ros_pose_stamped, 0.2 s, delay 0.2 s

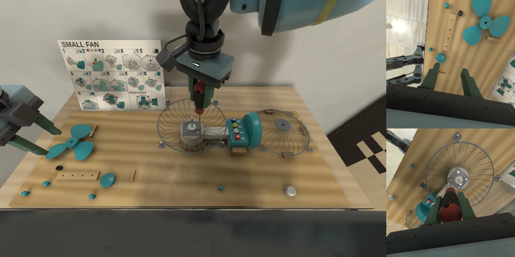R 475 -18 263, 0 1 -100, 60 80 1, 33. L 370 352 227, -1 0 -100, 100 -1 -1, 46. Base. Head 0 55. Camera 202 0 515, 58 0 -82, 0 -100 0
right_pose: {position: {x: 0.4750, y: -0.0185, z: 0.2632}, orientation: {x: -0.318, y: -0.948, z: -0.007, w: 0.004}}
right_gripper: {position: 0.0326}
left_pose: {position: {x: 0.3698, y: 0.3524, z: 0.2266}, orientation: {x: -0.709, y: -0.705, z: 0.002, w: 0.002}}
left_gripper: {position: 0.0457}
base: {forward: 0.0000, left: 0.0000, turn_left: 0.000}
head: {pan: 0.001, tilt: 0.954}

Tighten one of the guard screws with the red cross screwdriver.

right_pose: {position: {x: 0.4746, y: -0.0200, z: 0.2631}, orientation: {x: 0.147, y: -0.989, z: -0.005, w: 0.004}}
right_gripper: {position: 0.0000}
left_pose: {position: {x: 0.3698, y: 0.3525, z: 0.2266}, orientation: {x: -0.709, y: -0.705, z: 0.002, w: 0.002}}
